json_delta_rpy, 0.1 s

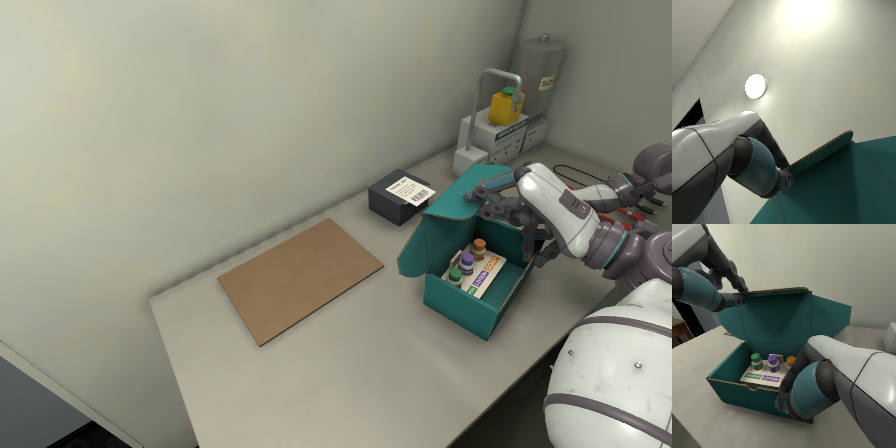R 793 -88 937, -16 59 -79, 96 26 0, 0, tips 22 49 153, 25 67 155, 8 55 79. L 861 39 1091, 82 23 -52, -50 -14 -85, 0, tips 21 -47 153, 25 -66 155, 9 -56 79. Base. Camera 581 455 1471, 66 -35 -67, -54 -84 -8

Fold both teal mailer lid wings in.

{"left": {"position": {"x": 1.8, "y": 0.5, "z": -4.2}, "rotation": {"roll": 0.4, "pitch": -1.4, "yaw": 0.0}}}
